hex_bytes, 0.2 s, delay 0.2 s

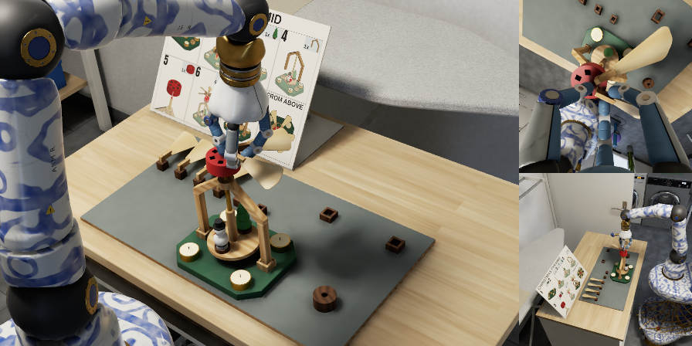R -90 707 953, -12 99 5, 75 12 -65, 21, tips 0 -29 147, 13 6 145, -12 5 145. Base. Camera 959, -5 61 79, 100 8 0

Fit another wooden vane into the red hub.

8217A97378007FF7F1C3A80081880080A8108017EF80B800800800800
